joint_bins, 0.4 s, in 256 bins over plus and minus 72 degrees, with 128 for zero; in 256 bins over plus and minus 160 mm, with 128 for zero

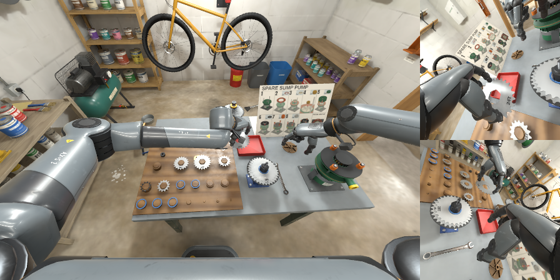R joints 58 100 -78 112 123 -36 -46, 504 -358 207, 0 -1 -100, 61 80 -1, 50, tips 16 1 124, 28 91 125, 6 44 75, -13 40 66. L joints 69 31 -83 97 37 -47 55, 568 -132 192, 8 -6 -99, -72 69 -10, 51, tips 16 0 123, 28 -91 123, 6 -44 64, -13 -42 56. Torso joints 796. Base. Head 0 50. Camera 127 -1 705, 64 0 -77, 0 -100 0

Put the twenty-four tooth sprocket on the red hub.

128 128 128 128 128 128 128 132 128 128 128 128 128 128 128 128 128 128 128 128 127 121 130 138 118 115 140 96 128 128 128 128 128 128 128 128 128 128 128 128 128 128 128 128 128 128
